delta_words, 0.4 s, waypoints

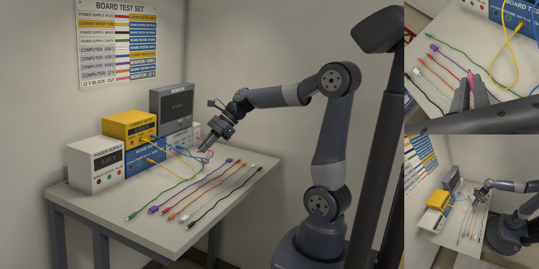R 27 426 1122, -62 75 -23, -35 0 94, 9. Base. Camera 569, 2 32 95, 100 -6 0

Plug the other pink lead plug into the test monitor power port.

R right 8 up 18 away 137 cw 26 close 9
